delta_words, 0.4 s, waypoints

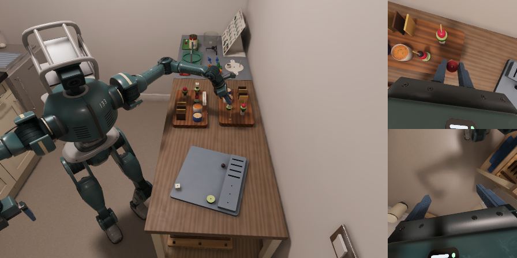R -580 778 332, 0 100 0, 72 0 70, 110. L 207 848 1104, 50 86 -2, -4 0 -100, 27. Base. Camera 1011, 0 70 72, 100 0 0

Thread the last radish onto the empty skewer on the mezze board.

L right 16 down 6 away 2 tipaway 0 close 2 B500500500
